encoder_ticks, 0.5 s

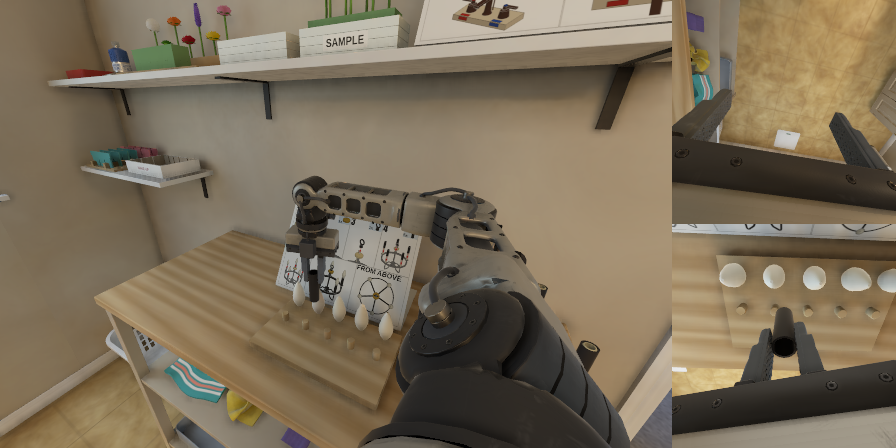R joints 47 85 -45 88 -94 91 77, 380 -528 1013, 1 0 -100, -97 -26 -1, 24. L joints 149 14 -119 76 -34 98 -130, 398 66 1327, 0 0 -100, 0 100 0, 110. Torso joints 479. Base. Head -62 24. Camera 84 -82 1387, 43 -81 -41, -88 -47 0
2579,3013,1536,3054,979,3085,2927,24,3745,2207,693,2908,1666,3164,573,110,479,0,0,2048,1342,2321

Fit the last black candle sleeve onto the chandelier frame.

2571,3353,1384,3203,1195,2926,2791,21,3745,2207,693,2908,1665,3164,572,110,479,0,0,2048,1342,2321
